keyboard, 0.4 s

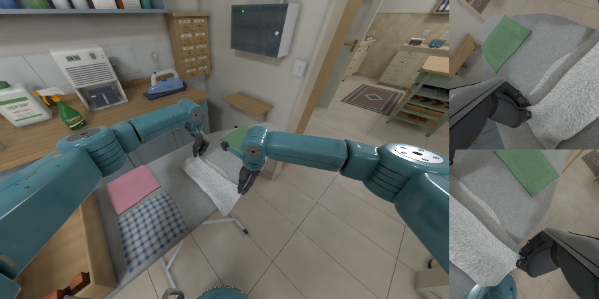R 58 474 292, -36 84 -41, 56 55 62, 0, tips 16 44 122, 22 54 125, 4 52 124. L -126 474 472, -41 88 -25, -60 -46 -65, 0, tips 14 -44 123, 22 -54 125, 4 -51 123. Base. Head 6 43. Camera 1397, 0 68 73, 100 0 0

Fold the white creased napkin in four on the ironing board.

R> d5 f14 w6 k1 e1 j1 L> d5 f14 w4 k1 j2
